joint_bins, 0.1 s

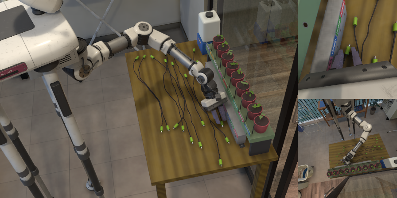R joints -16 88 109 87 -104 -39 25, 745 -368 25, 3 -57 -82, -100 -6 1, 25. Torso joints 666. Base. Camera 37 -1233 1335, 27 64 -72, 88 -47 -10

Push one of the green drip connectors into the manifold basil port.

128 127 128 127 129 128 129 59 128 128 128 128
